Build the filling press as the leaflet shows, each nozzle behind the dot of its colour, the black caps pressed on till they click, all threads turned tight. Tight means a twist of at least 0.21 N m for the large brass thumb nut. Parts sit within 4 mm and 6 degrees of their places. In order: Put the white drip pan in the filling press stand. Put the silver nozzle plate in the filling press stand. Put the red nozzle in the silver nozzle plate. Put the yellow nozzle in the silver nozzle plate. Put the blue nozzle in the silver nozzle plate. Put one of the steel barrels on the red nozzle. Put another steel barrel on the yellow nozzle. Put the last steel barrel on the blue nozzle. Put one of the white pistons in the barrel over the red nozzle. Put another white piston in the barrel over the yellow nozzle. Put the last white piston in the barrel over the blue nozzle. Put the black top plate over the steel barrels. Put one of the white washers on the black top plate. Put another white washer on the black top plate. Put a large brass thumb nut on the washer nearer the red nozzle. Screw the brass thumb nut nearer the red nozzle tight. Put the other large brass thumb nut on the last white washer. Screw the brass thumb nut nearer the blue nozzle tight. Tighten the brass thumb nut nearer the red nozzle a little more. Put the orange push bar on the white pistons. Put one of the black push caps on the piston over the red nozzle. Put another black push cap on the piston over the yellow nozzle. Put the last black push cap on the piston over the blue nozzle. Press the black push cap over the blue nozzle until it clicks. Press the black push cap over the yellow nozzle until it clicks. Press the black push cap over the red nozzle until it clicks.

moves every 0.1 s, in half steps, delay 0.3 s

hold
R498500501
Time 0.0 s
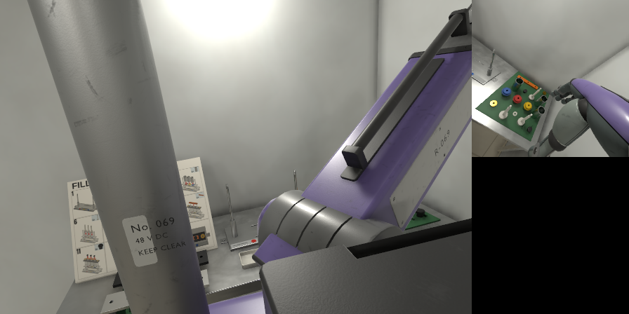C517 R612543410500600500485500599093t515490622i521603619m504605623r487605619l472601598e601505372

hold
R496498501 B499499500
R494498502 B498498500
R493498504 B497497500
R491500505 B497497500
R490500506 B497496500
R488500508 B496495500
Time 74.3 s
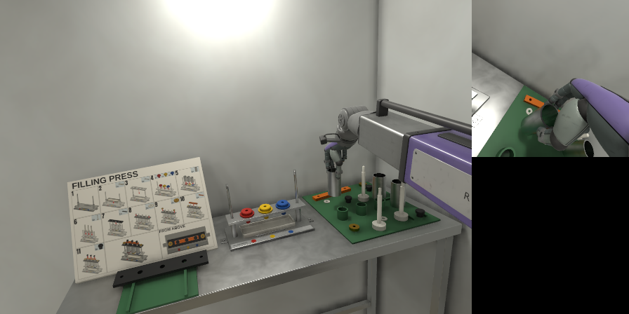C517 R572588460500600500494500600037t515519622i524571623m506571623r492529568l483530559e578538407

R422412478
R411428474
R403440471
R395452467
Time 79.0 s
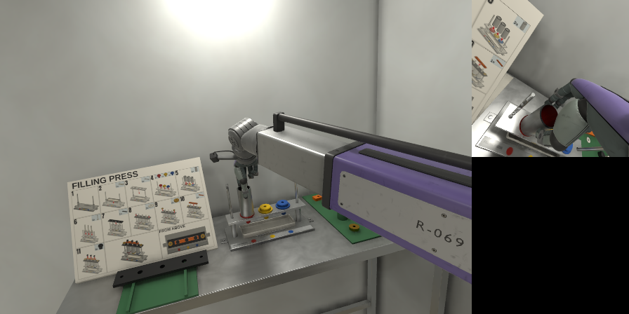C517 R495589439500600500494500600044t515515622i524574623m506574623r492528564l483531557e514542390

R567458516500504500500r499501504
R596478522500506500500r500501503l500501502
R612496525500506500500r500501503l500501502
R620508528500506500500l500501502
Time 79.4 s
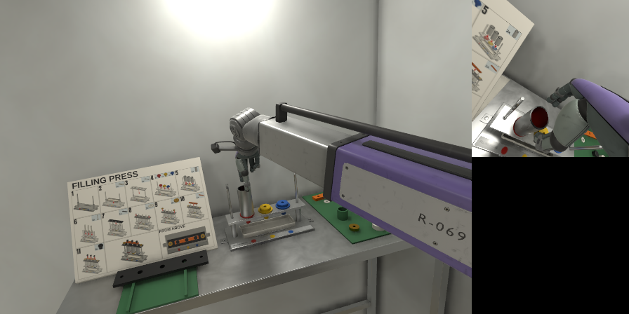C517 R498582440500600500495500600061t515509622i523585623m506585623r492529573l482531565e515537390

R620510528500508500500r500502503l500501505
R620510528500508500500
R623510528502508499500
R621510527502508499500l500500501
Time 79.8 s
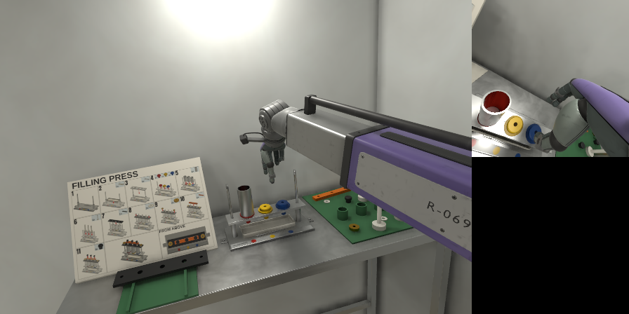C517 R522582446499600500499500600061t515509622i523585623m506585623r492530577l482532568e536536395

R621512527502508499500
R620512528500508500500
R620512528500508500500
R621510530499508498500
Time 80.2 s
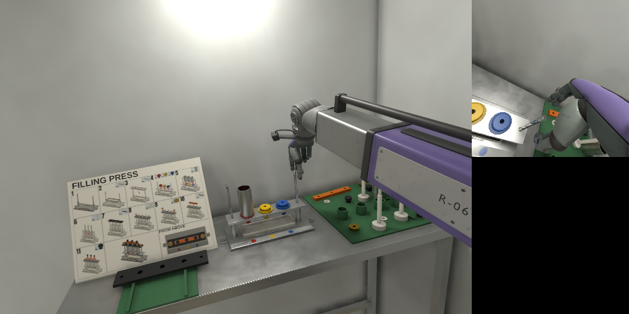C517 R545584451499600500504500600061t515509622i523585623m506585623r492532579l482532570e554538399

R620510528500508497500
R620510528502508499500
R621510527502508499500
R621510527502506499500
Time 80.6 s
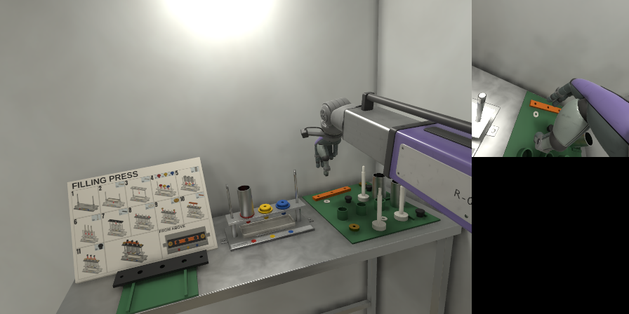C517 R568587457500600499509501600061t515509622i523585623m506585623r492532579l482532570e572540404

R619510527500506500500
R619512527500508500500
R617514528500508500500
R610522526502508499500
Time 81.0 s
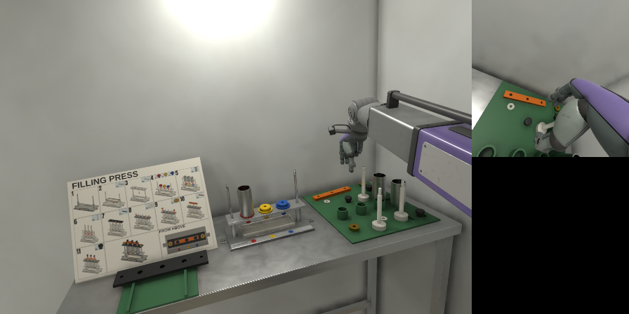C517 R591589462500600500514500599061t515509622i523585623m506585623r492532579l482532570e590542409

R600532524502506499500
R568538515
R538536507
R513522499
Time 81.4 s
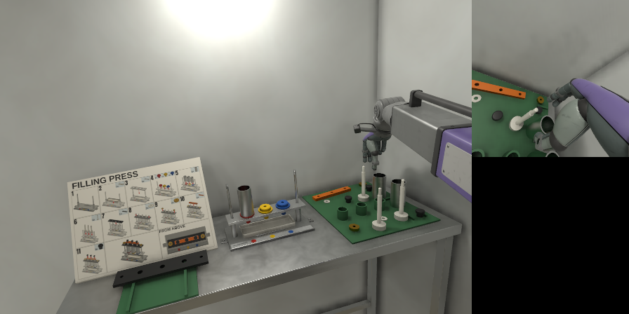C517 R610593467499600500518500598061t515509622i523585623m506585623r492532579l482532570e604544414

hold
R500500497500502500500
hold
hold
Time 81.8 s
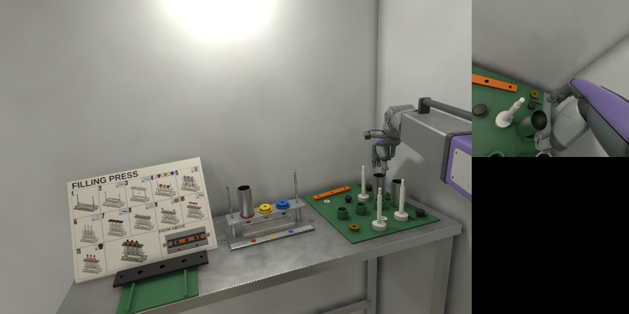C517 R618599469500600500519500598061t515509622i523585623m506585623r492532579l482532570e612550416

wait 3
R499498498
hold
R499498498
hold
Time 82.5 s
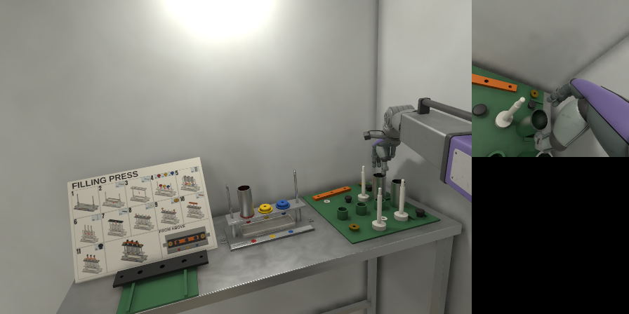C517 R618599469500600500520500598061t515509622i523585623m506585623r492532579l482532570e611550416

hold
R499512498
R499528498
R500540497
R502538499
R502530499
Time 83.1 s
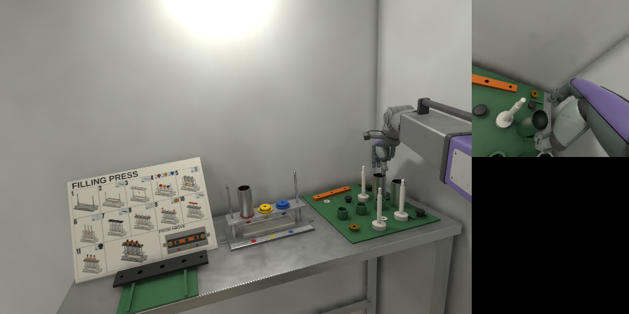C517 R617600469500600500520500598061t515509622i523585623m506585623r492532579l482532570e611551416

R502516499
R500508497
hold
hold
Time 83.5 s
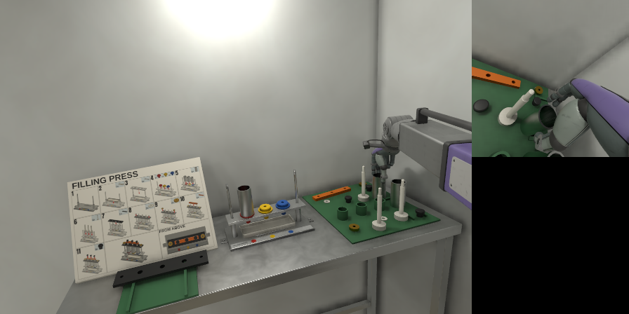C517 R617607469499600500520500598061t515509622i523585623m506585623r492532579l482532570e611557416

hold
Rt500502500m500498500
Rt500506500i500497500m500495500
Rm500495500
Rm500495500
Ri500498500m500494500
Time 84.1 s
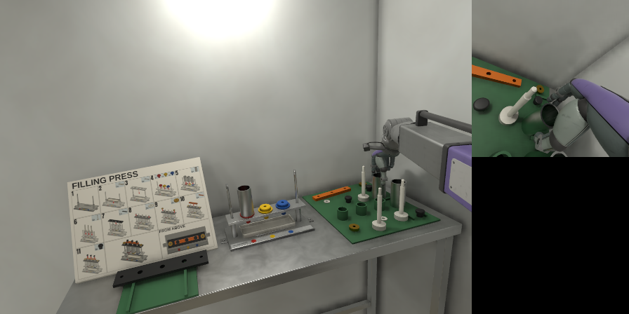C517 R617608469499600500520500598061t515510622i523585623m506585623r492532579l482532570e611558416

Ri500498500m500494500
Rt500501500m500494500
Rt500502500i500498500m500494500
Rt500503500m500494500
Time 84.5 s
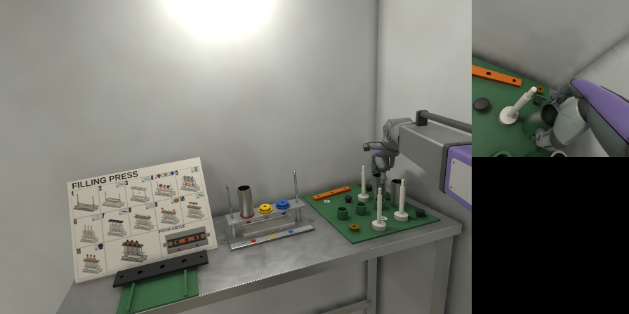C517 R617608469499600500520500598050t515515622i523582623m506578623r492532579l482532570e611558416

Rt500503500i500498500m500499500
Rt500499500
Ri500498499
Ri500498500
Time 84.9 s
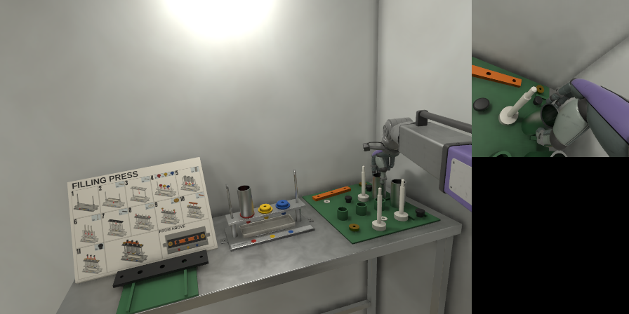C517 R617608469500600500520500598044t515517623i523579623m506572624r492532579l482532570e611558416

Ri500497500
Ri501495500
hold
Ri500495500
Ri500496500
Ri500496500
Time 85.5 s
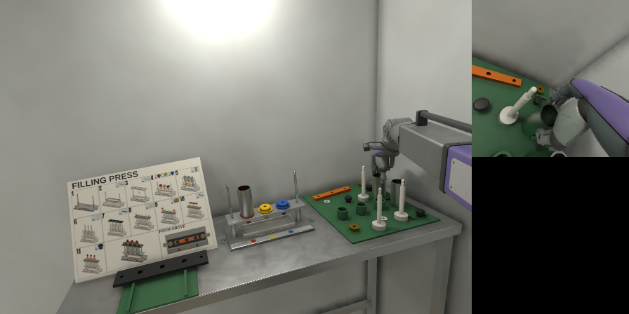C517 R617608469499600500520500598043t515516622i524575623m506573623r492532579l482532570e611558416

Rt500505499i500498500m500497499
Rt500513498i499495499m500493498r500499496l501500498
Rl502499496
Rt501514497i499494499m500493498r500499496
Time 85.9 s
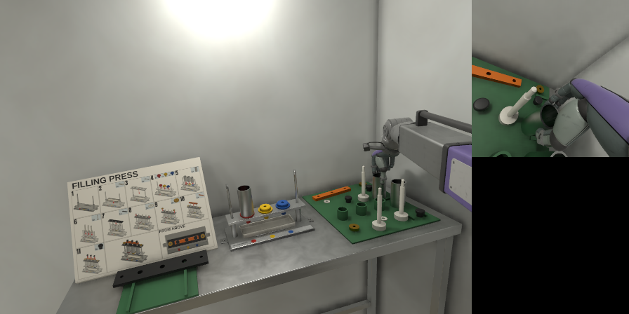C517 R617608469499600500520500598042t515515622i524571623m506572623r492532579l482532570e611558416

Rt501515497i499493499m500493498r500499496l502499496
R502494499t501516497i499492499m500492498r500499496l501499496
R502478499r500499496l501499496
R500456497t501516496r500499496l501499496
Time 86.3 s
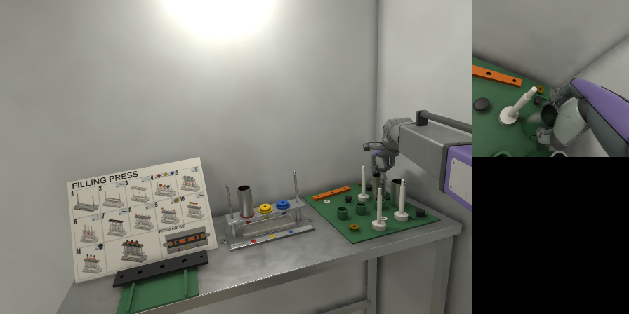C517 R617608469499600500520500598038t515518622i524571623m506571623r492531575l483531567e611558416

R497426497t501517496i499491498m499491497r500499496l501500496
R493400495t501516496i499492498m499492497r500499496
R486386493t502518496i499491498m500491497r500499496
R478380493t502520495i499490498m500490497r500499496l500500498
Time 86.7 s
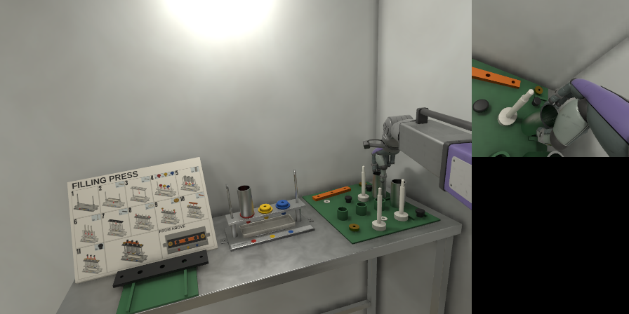C517 R617604469499600500520500598038t515518622i524571623m506571623r492529571l484530562e611552416

R467384489t502523494i499489498m500489496r500500496
R457388487l500501499
R442396482i498489498r500500497l500501499
R432404480
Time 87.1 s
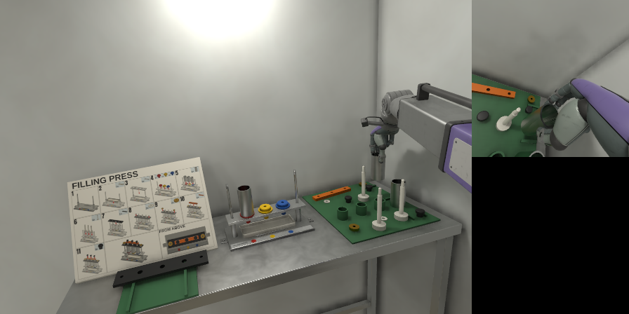C517 R615585468500600500520500598037t515518622i524570623m506570623r492528568l484530559e609538416

R418416476
R410428475
R400440473
R396452472
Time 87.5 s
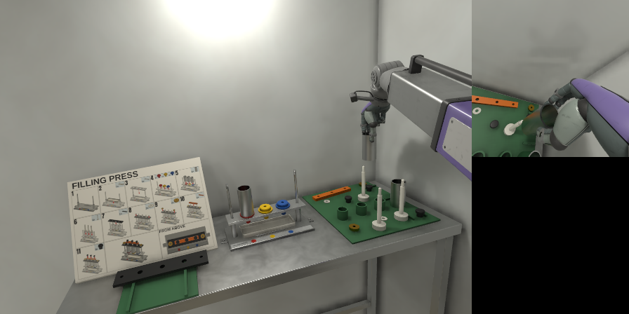C517 R602563465500600500520500598037t515518622i524570623m506570623r492528564l483531556e597518412

R390464468
R389472470
R389482470
R386488469
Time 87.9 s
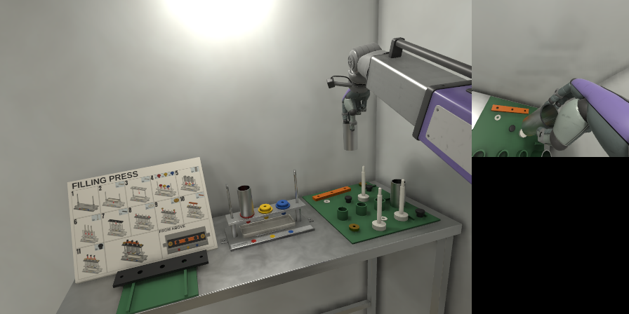C517 R583553460500600500520500598037t515518622i524570623m506570623r492528564l483531556e579510408

R386494467
R387498468
R387504468
R387510468
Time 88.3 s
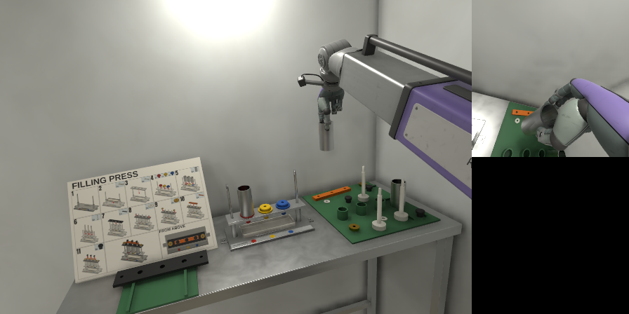C517 R563550455500600500520500598037t515518622i524570623m506570623r492528564l483531556e565509404

R387520468
R392528470
R397542470
R405556474
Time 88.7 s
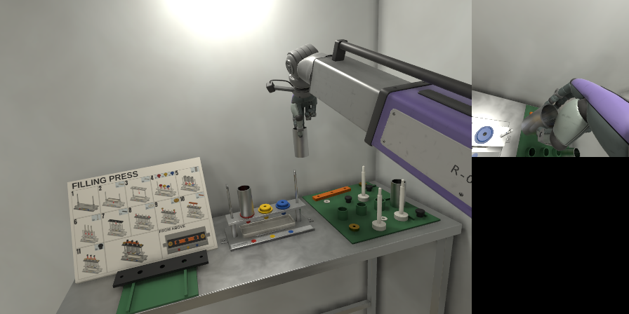C517 R541551450500600500520500598037t515518622i524570623m506570623r492528564l483531556e546510399

R419572477
R435586480500500500500
R456596486
R472596490
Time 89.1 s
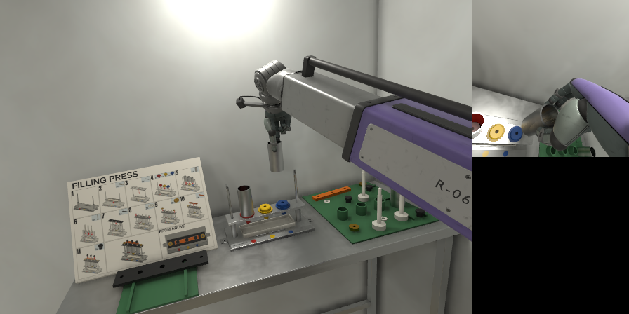C517 R521559444500600500520500598037t515518622i524570623m506570623r492528564l483531556e529517394

R488576495
R496552495
R502522499
R503506497
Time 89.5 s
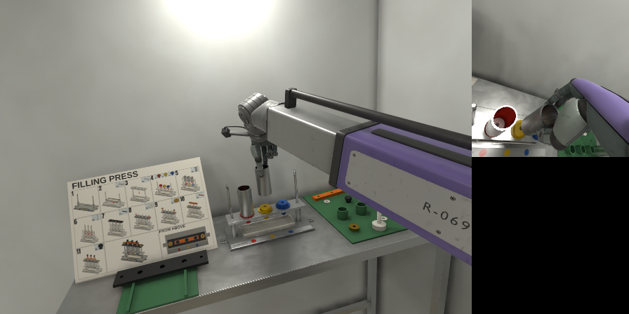C517 R510578442500600500520500598037t515518622i524570623m506570623r492528564l483531556e520532392

hold
hold
hold
R503496500
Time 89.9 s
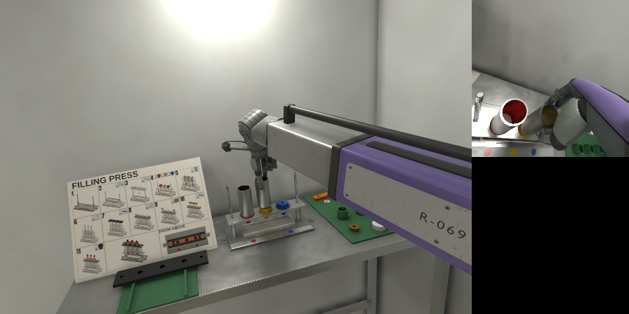C517 R509585441500600500520500598037t515518622i524570623m506570623r492528564l483531556e520538392

R504496499
hold
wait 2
R503502500
R503508500
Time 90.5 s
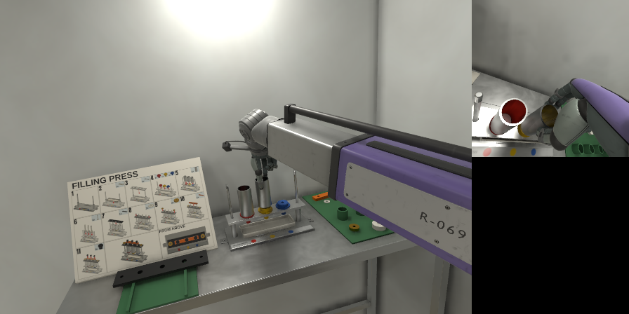C517 R510585441500600500520500598037t515518622i524570623m506570623r492528564l483531556e520538392

R503512500
R502510499
R503510497
R503510497
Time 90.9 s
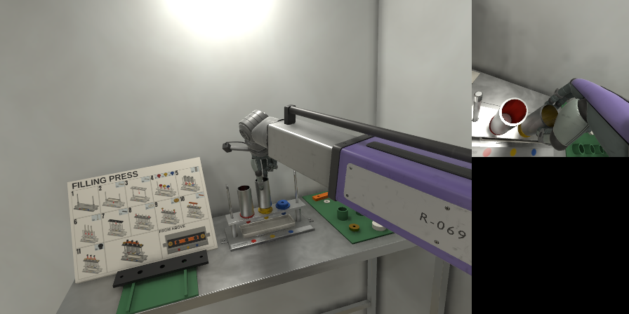C517 R510586442500600500520500598037t515518622i524570623m506570623r492528564l483531556e520540392

hold
hold
hold
R502498499t500517496i499492499m500492498
